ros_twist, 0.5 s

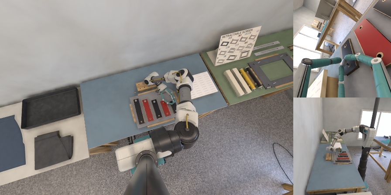R 314 -365 44, -87 -37 -33, 32 8 -94, 15, tips 0 -8 196, 15 6 198, -16 7 198. Base. Camera 31 -25 1138, 34 -11 -93, -30 -95 0

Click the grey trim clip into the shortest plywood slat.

twist: {linear: {x: 0.001, y: -0.004, z: 0.023}, angular: {x: 0.38, y: -0.84, z: 0.01}}
gripper: {position: 0.030}
thumb: {thumb_x: 0.000, thumb_y: -0.024, thumb_z: 0.005}
index: {index_x: 0.004, index_y: 0.006, index_z: 0.003}
middle: {middle_x: -0.002, middle_y: 0.007, middle_z: 0.003}
cmd_vel: {linear: {x: 0.000, y: 0.000}, angular: {z: 0.000}}
